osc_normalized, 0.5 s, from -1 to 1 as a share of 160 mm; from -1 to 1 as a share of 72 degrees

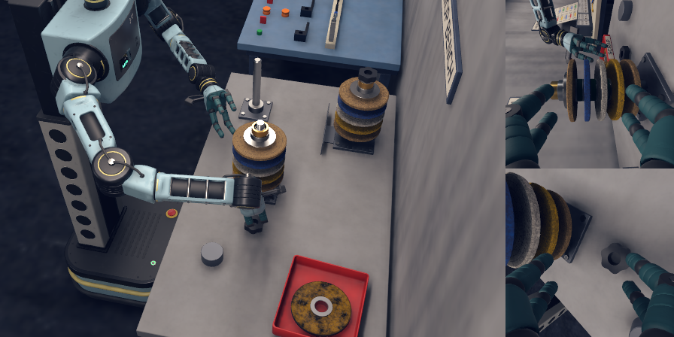R 536 -287 114, -3 56 -83, 43 -74 -52, 80, tips 19 -48 131, 19 48 131, -19 48 131, -19 -47 131. L 408 -29 156, 56 -83 -6, -3 5 -100, 79, tips 19 48 131, 19 -47 131, -19 -47 131, -19 48 131. Base. Camera 702 -1256 1291, -12 68 -73, 98 19 2

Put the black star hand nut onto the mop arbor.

[0.017, 0.012, -0.138, -0.245, -0.058, 0.142, -0.43, 0.000, 0.000, 0.000, 0.000, 0.000, 0.000, 0.000, 0.000, 0.000, 0.000, 0.000, 0.000, 0.000, 0.000, 0.000, 0.000, 0.000, 0.000, -0.43, 0.000, 0.000, 0.000, 0.000, 0.000, 0.000, 0.000, 0.000, 0.000, 0.000, 0.000, 0.000, 0.000, 0.000, 0.000]
